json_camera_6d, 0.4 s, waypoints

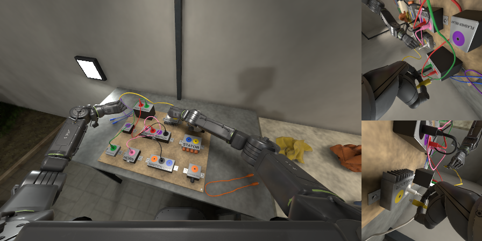R -39 -60 752, -3 -37 93, -100 4 -2, 2, tips 15 29 90, 16 48 91, 5 38 52, -8 37 47, -18 35 43. L -337 -90 694, 10 -49 86, -99 -7 8, 1, tips 15 -29 89, 16 -47 91, 6 -38 52, -8 -35 47, -18 -35 43. Base. Head 0 50. Camera 621, 0 -64 -77
{"right": {"position": [-0.039, -0.060, 0.752], "rotation": [0.024, 0.927, 0.375, -0.999, 0.035, -0.023], "gripper": 0.002, "thumb": [0.015, 0.029, 0.090], "index": [0.016, 0.048, 0.091], "middle": [0.005, 0.038, 0.052], "ring": [-0.008, 0.037, 0.047], "little": [-0.018, 0.035, 0.043]}, "left": {"position": [-0.337, -0.090, 0.694], "rotation": [-0.019, 0.867, 0.498, -0.995, -0.066, 0.077], "gripper": 0.001, "thumb": [0.015, -0.029, 0.089], "index": [0.016, -0.047, 0.091], "middle": [0.006, -0.038, 0.052], "ring": [-0.008, -0.035, 0.047], "little": [-0.018, -0.035, 0.043]}, "base": [0.000, 0.000, 0.000], "head": [0.001, 0.873]}

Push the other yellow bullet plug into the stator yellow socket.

{"right": {"position": [-0.038, -0.060, 0.752], "rotation": [0.024, 0.927, 0.375, -0.999, 0.035, -0.023], "gripper": 0.000, "thumb": [0.016, 0.036, 0.087], "index": [0.017, 0.041, 0.087], "middle": [0.005, 0.038, 0.052], "ring": [-0.009, 0.036, 0.046], "little": [-0.018, 0.035, 0.043]}, "left": {"position": [-0.335, -0.090, 0.693], "rotation": [-0.019, 0.867, 0.498, -0.995, -0.066, 0.077], "gripper": 0.000, "thumb": [0.017, -0.043, 0.081], "index": [0.018, -0.034, 0.082], "middle": [0.006, -0.038, 0.052], "ring": [-0.008, -0.035, 0.047], "little": [-0.018, -0.035, 0.043]}, "base": [0.000, 0.000, 0.000], "head": [-0.002, 0.874]}
